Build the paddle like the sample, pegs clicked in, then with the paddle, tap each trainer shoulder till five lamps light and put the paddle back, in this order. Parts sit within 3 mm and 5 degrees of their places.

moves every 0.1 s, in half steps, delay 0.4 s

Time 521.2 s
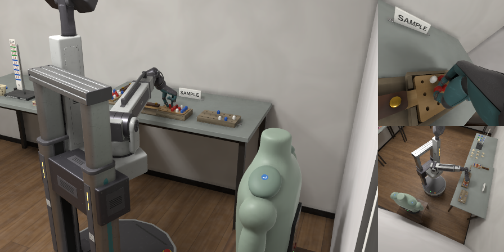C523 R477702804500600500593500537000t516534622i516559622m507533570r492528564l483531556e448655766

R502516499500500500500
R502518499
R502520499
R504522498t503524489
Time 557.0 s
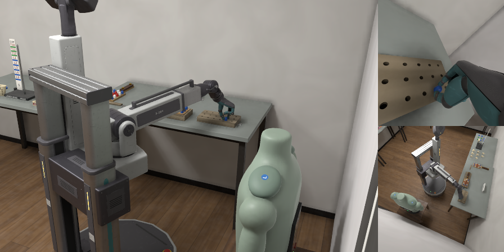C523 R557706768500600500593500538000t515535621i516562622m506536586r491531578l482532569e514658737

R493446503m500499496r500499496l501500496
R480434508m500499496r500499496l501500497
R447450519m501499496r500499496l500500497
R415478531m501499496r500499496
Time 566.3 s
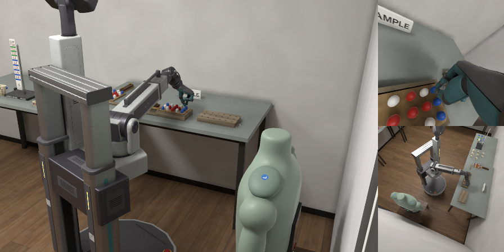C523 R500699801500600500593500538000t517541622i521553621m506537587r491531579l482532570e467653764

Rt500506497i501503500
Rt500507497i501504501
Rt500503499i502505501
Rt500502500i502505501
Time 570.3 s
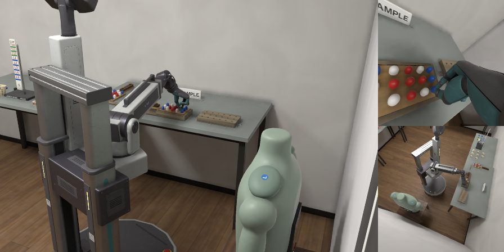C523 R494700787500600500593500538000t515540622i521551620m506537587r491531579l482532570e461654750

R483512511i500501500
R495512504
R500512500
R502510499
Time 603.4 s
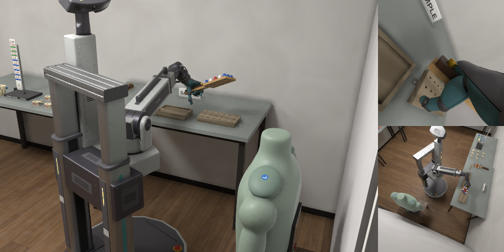C523 R521688790539583461558510581007t538508621i519532574m506528574r495530570l480538598e479647763

R598462379463516479500
R591462376462516481500
R583460372461518483500
R575458368460520485500
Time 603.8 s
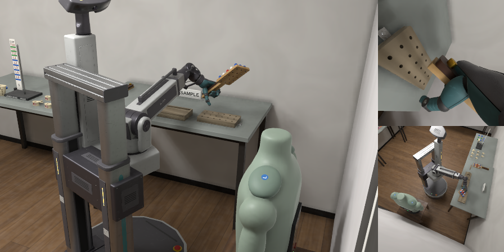C523 R548680765548563439569516571007t538508621i519532574m506528574r495530570l480538598e496647753

R568456364457522488500
R558454361456522490500
R551452358455524492500
R543452354453526496500t497504501
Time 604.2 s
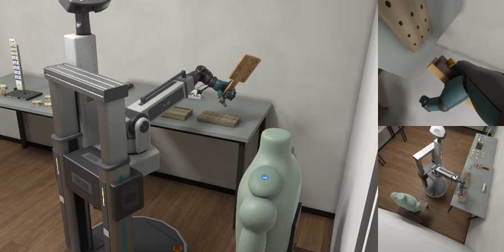C523 R564672742546542422578523559007t538508621i519532574m506528574r495530569l480538598e506647745

R533450354453528499500t496507501
R525448352452530502500t495508501r500500497
R517446351452532505500t497506500
R508446349451534508500t499504500
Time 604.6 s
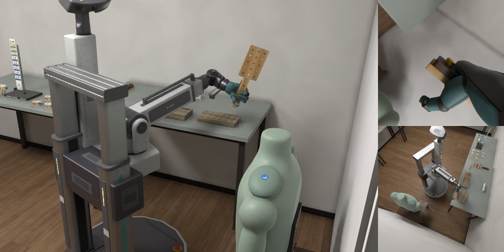C523 R576662713535514407587532537007t538508621i519532574m506528574r495530567l479538598e518648733

R498444352452536512500t500503500
R489444356452538515500
R480446362453540516500
R473448369455542520500
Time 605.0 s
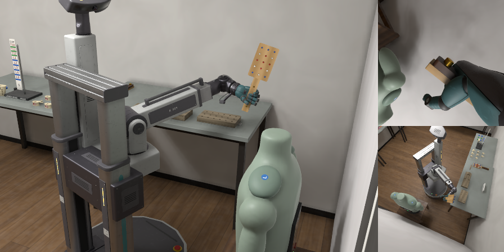C523 R581650682515481403591542506000t533516622i519532574m506528574r495530566l479537598e529650717

R468448378458544520500
R463450386459544522500
R462454395461544525500
R459456401464546525500
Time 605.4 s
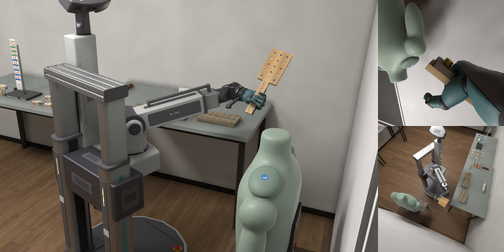C523 R578636649491445417580546462000t533518622i519532574m506528574r495530566l479537598e539653693

R458458410466548524500t498504500i501500500
R455460416467548526500t496506500
R456464424470548526500t496507500
R455468429470550526500t497506499
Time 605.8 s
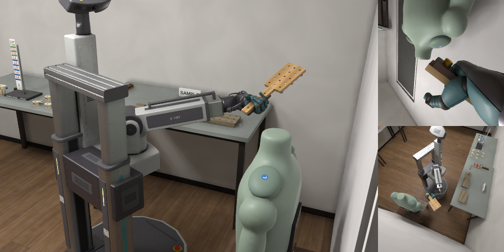C523 R571627629481424438559542431000t533518622i519532574m506528574r495530566l479537598e542655677

R456472435471550525500
R458474441476548525500t500503499i499500499l502501500
R466480453481542521500
R472484464483534517500t500503500l501499499
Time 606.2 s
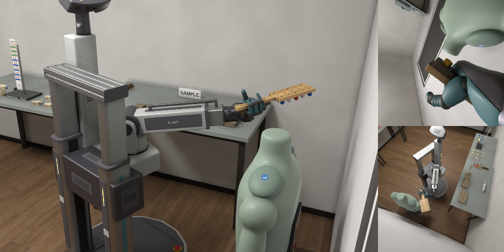C523 R562618612482408466523529407000t530523622i520532574m506528574r495530566l479537598e543658657

R480490475488526511500t499505499l502497497
R486492483492518506500t498506498l503497496
R494494495497508502500t497506498l503497496
R497496500499502498500t497505499i501499500
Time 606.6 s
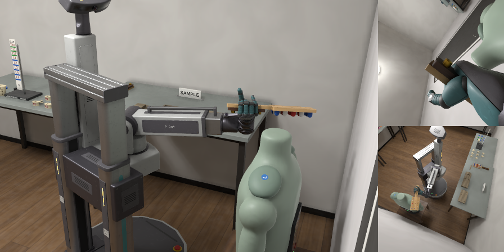C523 R554613600494401489486512402000t529527621i519532574m506528574r495530566l480538598e540661638

Rt497504499i501499499l502498498
hold
R502496503
R502496503500500497500
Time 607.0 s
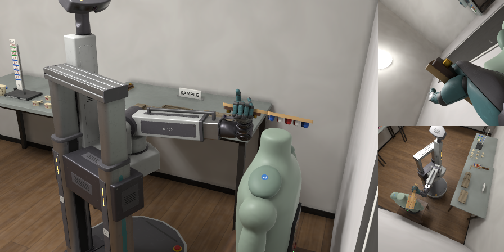C523 R551612596501400496472504404000t527533620i519532574m506528574r495530566l482534594e538663631

R501496504505502497500
R499496508511504495500
R495554486514512512500
R493660439511524546500
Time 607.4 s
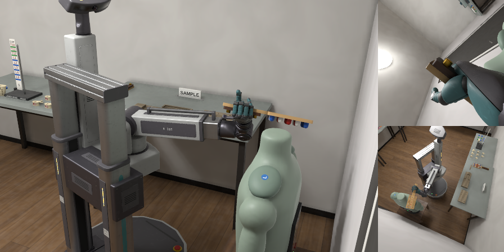C523 R551612596500400496472504404000t524536619i520531573m506528574r495530566l483532592e538662631

R493626449504518537500t499502500i499501501
R502444523499494481500
R512342558500482456500i498502502
R505386524502488472500t498504498
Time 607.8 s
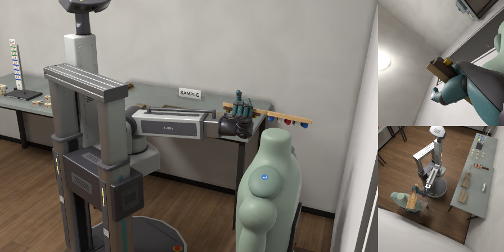C523 R550615595503401489468509406000t524537619i520531573m506528574r495530566l483532592e538664633

R495518462501504509500t497506497i499501498
R491656418497520551500t497506497i501499497
R493624446498516538500
R505440524502494482500
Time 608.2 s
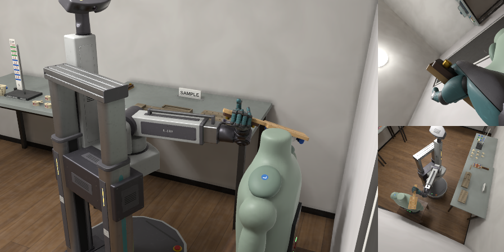C523 R551612595500401488469512406000t523538619i518532575m506528575r495529566l484532592e539660633

R512342565503482456500t500499500i501498500
R505390548502488472500t500502499i501497501
hold
Rt499503499
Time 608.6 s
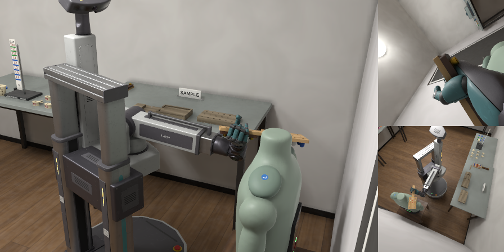C523 R549631584518402488460503408000t520543616i519532573m506528575r495529573l484532592e532678624

Ri499500500
Ri499501499
R501494504499500496500
hold
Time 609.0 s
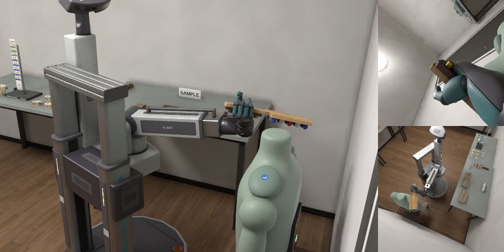C523 R550611592500401487469512406000t520543616i520530574m506528575r495529566l484532592e539659631

hold
hold
hold
R500492493494496499500
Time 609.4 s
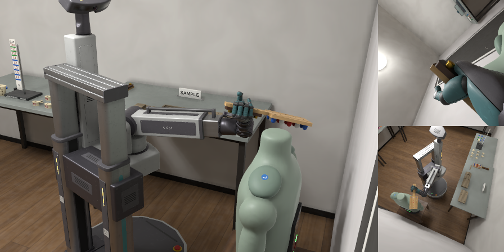C523 R550610592500401488469512406000t520543615i519531574m506528575r495529566l484532592e539659631

R501486484491492501500
R501484480490492503500
R498502477489496505500
R496598449487508534500
R493668431488518553500
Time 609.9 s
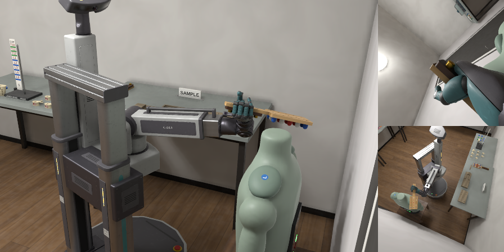C523 R550610591500401489470510405000t519543615i519531573m506528575r495529566l484532592e538659630

R497546482498506514500
R508372549508486460500t500501500
R510352552510486459500i500500501r500501490
R503448510504496488500t500502499r500500497
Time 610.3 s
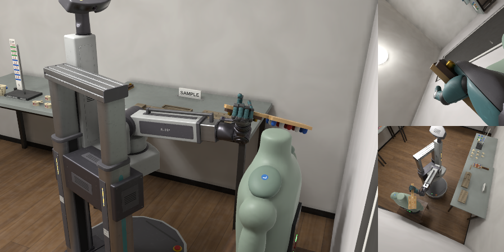C523 R550616585512401498471499404000t519544615i519532573m506528575r495529566l484532592e533667622

R496596453493512532500i501499500
R493670431487520554500i501499499
R497546482498506514500i500499498
R508372549509488461500
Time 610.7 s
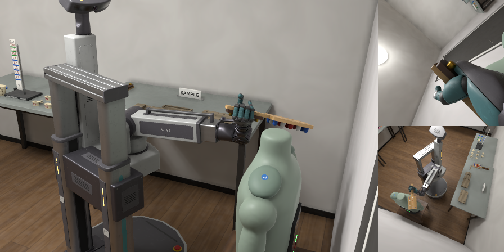C523 R551608587504400496474503403000t520543616i519532574m506528575r495529567l484532592e537660624

R509354555511486460500i499500500
R502450513504496488500i499501499
R497596458492512530500i498501500
R493670434485520555500
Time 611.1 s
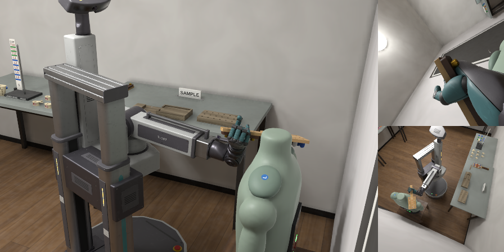C523 R550625579521402499469494405000t521543615i520531573m506528575r494530573l484532592e530675616

R498546484496506515500
R508372549509488461500t500501500i501498499r500500491
R509356557511486460500
R501434529506494481500i502499499
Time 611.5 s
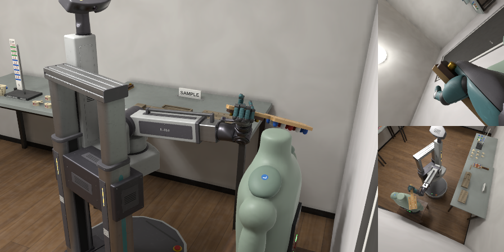C523 R551615582512401497471499404000t520543615i518532574m505528575r495529567l484532592e534666619

Ri503499499
R498496501499500498500
R500498503i501500498
Rt499502499i498501497
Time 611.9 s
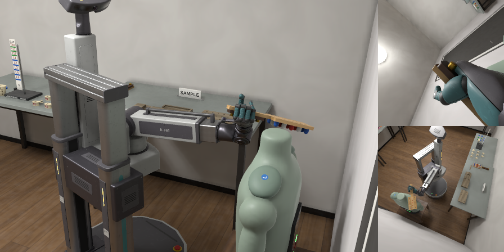C523 R551608584505400496474503403000t520543615i519531574m505528575r495529567l484532592e537660622

Ri496501497
hold
hold
hold
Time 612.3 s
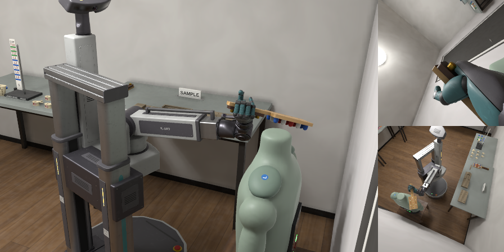C523 R551607584504400495474504403000t521543616i521531574m505528575r495529566l484532592e537659623

R489486488503500493500
R478474472507500490500
R464462452511502487500
R453456438514502485500
R443456420517500483500
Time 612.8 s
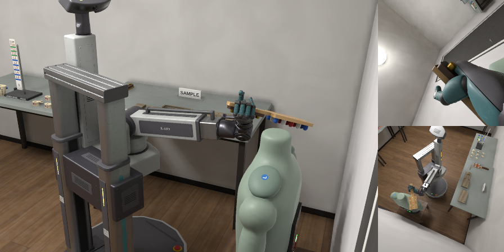C523 R551607584504400495474503403000t520543615i518532573m505528575r495529566l484532592e537659623

R441462407522498482500
R444476397524498483500
R449490394526498484500
R452504392526496484500
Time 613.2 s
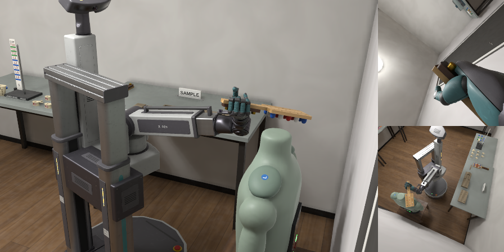C523 R541599570495401486474515404000t520543615i518532573m505528575r495529566l484532592e532649614

R457514391527494486500
R458524390527494486500
R462532392527494486500
R464542393527494486500
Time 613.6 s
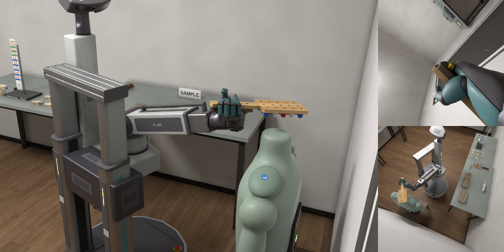C523 R529597547487405470478532408000t520543615i518532573m505528575r495529566l484532592e526641601

R466550397527494486500
R469560402525496487500
R474568405525496487500
R478578410525496490500
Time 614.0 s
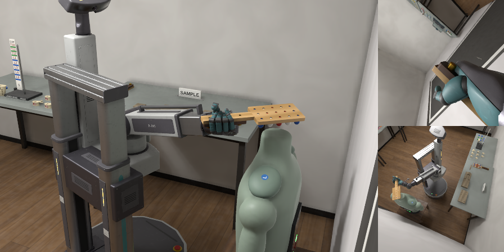C523 R522602527482412456484546413000t520543615i518532573m505528575r495529566l484532592e522640590

R480582416525496490500
R482580429523496491500
R486570442519496492500
R488554459515498494500
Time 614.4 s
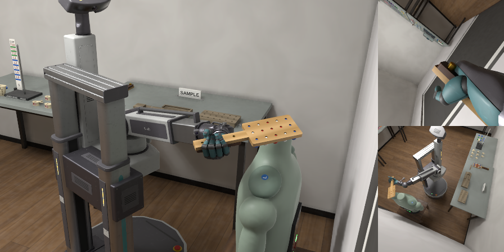C523 R516616505478421443489560421000t520543615i518532573m505528575r495529566l484532592e518643576

R492538471511500495500
R495518486508500494500
R498504497
hold
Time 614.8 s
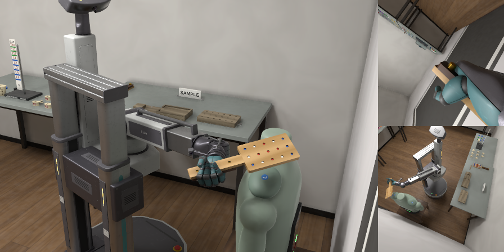C523 R512632491477429433493570429000t520543615i518532573m505528575r495529566l484532592e515650564

hold
R500496503503498493500
hold
R499492506501498494500
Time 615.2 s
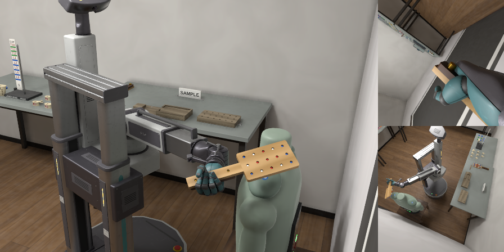C523 R512636488476432430494572431000t520543615i518532573m505528575r494529566l484532592e514653561

R495488511500494493500
R514542537494488509500
R546642575484478543500
R541614557488484535500
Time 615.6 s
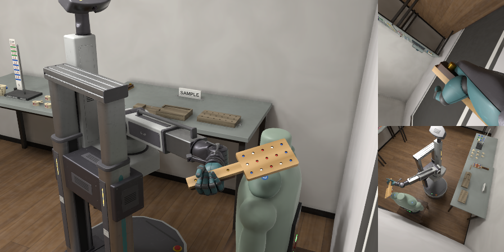C523 R511636488476433430495573432000t520543615i518532573m505528575r494529566l484532592e514652561

R484448482506506481500i502499502
R455352446515516455500t500499500i503498504
R462386485510510469500t500501500i504498506
R500508544497496507500
